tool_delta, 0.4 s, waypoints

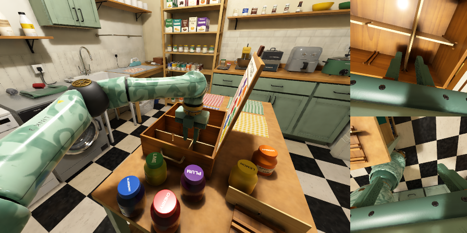R 410 213 -21, -2 100 -5, 91 0 -42, 110. L 59 331 406, 0 100 1, 90 1 -43, 28. Base. Head 25 30. Camera 449, 0 50 87, 100 0 0

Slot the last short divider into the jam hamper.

R500500500 L471502477499499527500 B500500500
